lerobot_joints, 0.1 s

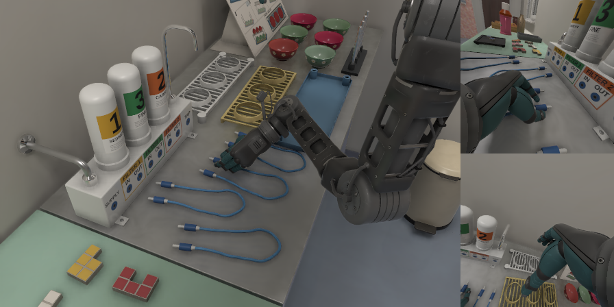R joints 78 25 -68 123 46 -116 94, 461 -33 406, 8 5 -100, 96 -26 7, 96, tips 15 -12 123, 21 106 124, 4 106 125, -13 107 122. L joints 1 12 -50 94 -47 -92 156, 445 133 18, 71 -1 -70, -1 -100 0, 12, tips 15 -27 125, 15 -66 125, 6 -44 75, -10 -40 66. Torso joints 449. Base. Camera 94 859 737, 31 -69 -65, -91 -41 0
{"right_j1.pos": 78.1, "right_j2.pos": 25.1, "right_j3.pos": -67.6, "right_j4.pos": 122.7, "right_j5.pos": 45.7, "right_j6.pos": -115.6, "right_j7.pos": 94.0, "right_grip.pos": 100, "right_thumb_x.pos": 14.9, "right_thumb_y.pos": -12.0, "right_thumb_z.pos": 123.1, "right_index_x.pos": 21.1, "right_index_y.pos": 105.6, "right_index_z.pos": 124.2, "right_middle_x.pos": 3.9, "right_middle_y.pos": 106.3, "right_middle_z.pos": 125.3, "right_ring_x.pos": -12.6, "right_ring_y.pos": 106.7, "right_ring_z.pos": 121.6, "left_j1.pos": 1.0, "left_j2.pos": 12.1, "left_j3.pos": -49.8, "left_j4.pos": 94.3, "left_j5.pos": -46.9, "left_j6.pos": -92.1, "left_j7.pos": 156.2, "left_grip.pos": 13, "left_thumb_x.pos": 15.2, "left_thumb_y.pos": -27.3, "left_thumb_z.pos": 124.7, "left_index_x.pos": 15.4, "left_index_y.pos": -65.8, "left_index_z.pos": 125.3, "left_middle_x.pos": 6.3, "left_middle_y.pos": -43.8, "left_middle_z.pos": 74.6, "left_ring_x.pos": -9.9, "left_ring_y.pos": -40.2, "left_ring_z.pos": 66.2, "t1.pos": 448.9, "forward.pos": 0.0, "left.pos": 0.0, "turn_left.pos": 0.0}

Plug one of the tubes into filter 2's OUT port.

{"right_j1.pos": 78.1, "right_j2.pos": 25.1, "right_j3.pos": -67.6, "right_j4.pos": 122.7, "right_j5.pos": 45.7, "right_j6.pos": -115.6, "right_j7.pos": 94.0, "right_grip.pos": 100, "right_thumb_x.pos": 14.9, "right_thumb_y.pos": -12.0, "right_thumb_z.pos": 123.1, "right_index_x.pos": 21.1, "right_index_y.pos": 105.6, "right_index_z.pos": 124.3, "right_middle_x.pos": 3.9, "right_middle_y.pos": 106.3, "right_middle_z.pos": 125.3, "right_ring_x.pos": -12.6, "right_ring_y.pos": 106.7, "right_ring_z.pos": 121.6, "left_j1.pos": 1.0, "left_j2.pos": 12.0, "left_j3.pos": -49.8, "left_j4.pos": 93.9, "left_j5.pos": -47.0, "left_j6.pos": -91.8, "left_j7.pos": 156.5, "left_grip.pos": 13, "left_thumb_x.pos": 15.4, "left_thumb_y.pos": -27.2, "left_thumb_z.pos": 124.7, "left_index_x.pos": 15.2, "left_index_y.pos": -65.7, "left_index_z.pos": 125.3, "left_middle_x.pos": 6.2, "left_middle_y.pos": -43.6, "left_middle_z.pos": 75.1, "left_ring_x.pos": -9.8, "left_ring_y.pos": -40.2, "left_ring_z.pos": 66.3, "t1.pos": 448.9, "forward.pos": 0.0, "left.pos": -0.2, "turn_left.pos": 0.0}
